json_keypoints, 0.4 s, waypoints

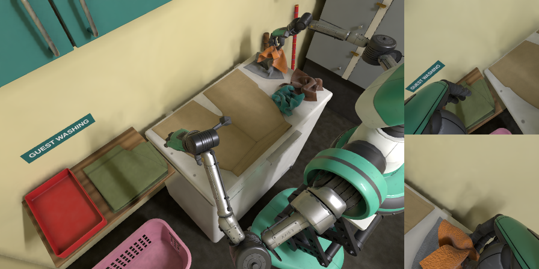R 663 -390 1015, 0 0 -100, 100 1 0, 11, tips 17 36 123, 21 63 125, 4 63 125, -13 60 122, -28 58 109. L 432 410 1166, 0 0 -100, -100 0 0, 96, tips 15 12 123, 21 -106 124, 4 -106 125, -13 -107 122, -28 -104 102. Base. Camera 57 649 1906, 44 -36 -83, -68 -73 -4
{"right": {"points": [662.1, -389.3, 1135.0, 646.9, -389.7, 1014.9, 678.3, -389.5, 1015.1], "thumb": [16.8, 36.4, 122.9], "index": [21.4, 62.7, 125.2], "middle": [4.3, 62.7, 124.7], "ring": [-12.7, 59.6, 122.2], "little": [-27.9, 58.4, 109.5]}, "left": {"points": [432.1, 410.0, 1286.4, 374.3, 410.4, 1166.3, 490.3, 410.3, 1166.5], "thumb": [15.1, 12.0, 123.1], "index": [21.1, -105.7, 124.2], "middle": [4.0, -106.2, 125.3], "ring": [-12.5, -106.9, 121.5], "little": [-28.1, -104.4, 102.2]}, "base": [0.0, 0.0, 0.000]}

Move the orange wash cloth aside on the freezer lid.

{"right": {"points": [676.4, -392.4, 1087.4, 666.1, -392.4, 967.4, 686.6, -392.4, 967.4], "thumb": [18.3, 58.8, 113.6], "index": [19.9, 47.4, 120.0], "middle": [4.0, 55.8, 121.8], "ring": [-12.1, 57.2, 121.4], "little": [-27.7, 59.8, 109.5]}, "left": {"points": [432.1, 410.5, 1286.6, 374.1, 410.5, 1166.6, 490.1, 410.5, 1166.6]}, "base": [-0.4, 0.2, 0.000]}
